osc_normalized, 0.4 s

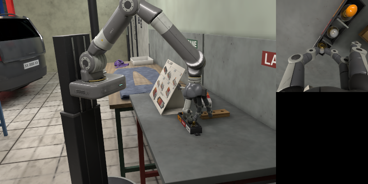R 604 111 72, -1 -4 -100, 26 97 -4, 13, tips 0 -19 175, 30 101 174, 0 17 177, -30 97 176. Base. Camera 1048 -925 533, -58 77 -28, 81 58 -6

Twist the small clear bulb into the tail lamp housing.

[-0.008, 0.001, -0.063, -0.007, 0.000, 0.000, 1.00, 0.000, 0.000, 0.000, 0.000, 0.000, 0.000, 0.000, 0.000, 0.000, 0.000, 0.000, 0.000, 0.000, 0.000, 0.000]
